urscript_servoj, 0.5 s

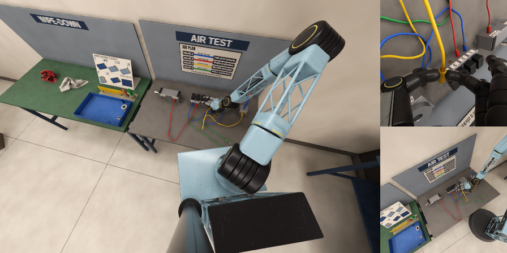R joints 44 62 27 125 -28 -20 -48, 629 -53 151, 45 34 -82, 59 57 57, 7, tips 0 -19 157, 30 95 176, 0 12 159, -30 94 176. Torso joints 813. Camera 3 195 1094, 45 -6 -89, -13 -99 0
servoj([0.7599, 1.0810, 0.4628, 2.1882, -0.4959, -0.3423, -0.8336])
rq_move(242)
set_thumb([0.000, -0.019, 0.157])
set_index([0.030, 0.095, 0.176])
set_middle([0.000, 0.012, 0.159])
set_ring([-0.030, 0.094, 0.176])
set_torso([0.813])

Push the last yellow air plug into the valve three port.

servoj([0.8610, 1.3710, 0.5846, 1.9466, -1.1407, -0.2409, -0.6013])
rq_move(255)
set_thumb([0.000, -0.005, 0.149])
set_index([0.030, 0.095, 0.177])
set_middle([0.000, -0.010, 0.145])
